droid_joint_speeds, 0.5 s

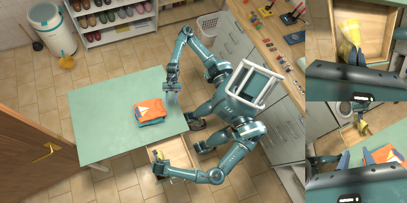R joints 126 65 -111 124 -54 46 -24, 401 -114 1051, 22 72 -66, 96 -28 2, 40. L joints 86 31 -92 60 -73 91 -71, 549 202 848, -23 -21 -95, -96 18 19, 4. Torso joints 316. Base. Camera 658 326 2184, -12 -38 -92, -96 29 0

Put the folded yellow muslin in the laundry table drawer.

[0.00, 0.00, 0.00, 0.00, 0.00, 0.00, 0.00, 0.64, 0.03, 0.02, -0.12, 0.28, -0.03, -0.14, 0.26, 1.00, 0.000, 0.000, 0.000, 0.000]
